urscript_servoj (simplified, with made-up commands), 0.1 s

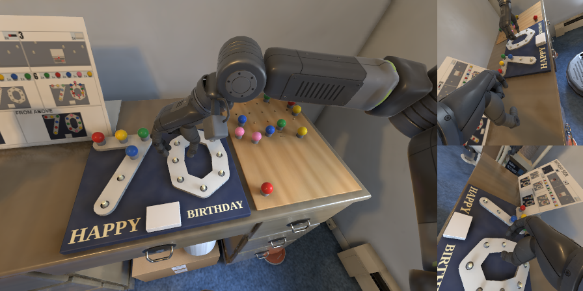R joints 122 38 -93 112 99 -54 8, 488 -22 95, 1 1 -100, 39 92 1, 37, tips 15 20 125, 24 72 125, 6 73 126, -10 40 65, -22 40 57. L joints 99 82 -55 108 118 -85 -31, 440 343 153, 0 0 -100, -47 88 -1, 32, tips 16 -15 108, 16 -79 109, 6 -44 74, -10 -40 66, -21 -39 59. Torso joints 110. Base. Head -15 33. Camera 224 -22 410, 62 -22 -75, -25 -97 8
right: servoj([2.1312, 0.6672, -1.6300, 1.9494, 1.7206, -0.9410, 0.1319])
right: rq_move(156)
right: set_thumb([0.015, 0.020, 0.125])
right: set_index([0.024, 0.072, 0.125])
right: set_middle([0.006, 0.073, 0.126])
right: set_ring([-0.010, 0.040, 0.065])
right: set_little([-0.022, 0.040, 0.057])
left: servoj([1.7264, 1.4373, -0.9529, 1.8795, 2.0646, -1.4829, -0.5429])
left: rq_move(171)
left: set_thumb([0.016, -0.015, 0.108])
left: set_index([0.016, -0.079, 0.109])
left: set_middle([0.006, -0.044, 0.074])
left: set_ring([-0.010, -0.040, 0.066])
left: set_little([-0.021, -0.039, 0.059])
set_torso([0.110])
set_base([0.000, 0.000, 0.0000])
set_head([-0.2639, 0.5695])

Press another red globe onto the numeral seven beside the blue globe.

right: servoj([2.1009, 0.8686, -1.5872, 2.0546, 1.8605, -1.0035, -0.1196])
right: set_middle([0.006, 0.073, 0.125])
right: set_little([-0.022, 0.040, 0.058])
left: servoj([1.7242, 1.4380, -0.9545, 1.8786, 2.0637, -1.4817, -0.5453])
left: set_thumb([0.016, -0.014, 0.109])
left: set_index([0.016, -0.080, 0.109])
set_base([0.000, 0.000, -0.0004])
set_head([-0.2629, 0.5679])
